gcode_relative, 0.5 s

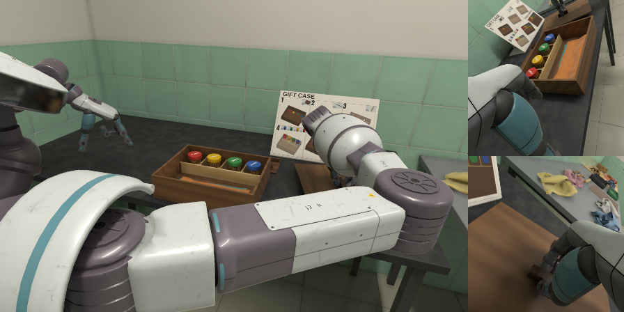R 810 -605 830, 0 -1 -100, 19 -98 1, 12, tips 21 45 152, 30 77 154, 5 77 154. L 612 162 957, 0 0 -100, -59 81 0, 84, tips 21 14 152, 21 -127 154, 9 -54 93. Base. Camera -124 -430 1334, 88 20 -43, 23 -97 3

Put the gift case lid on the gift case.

T1 G91 G1 X-3.1 Y5.0 Z36.1 A0.0 B0.0 C2.7 S0.0
T2 G91 G1 X0.0 Y0.0 Z0.0 A0.0 B0.0 C0.0 S84.0
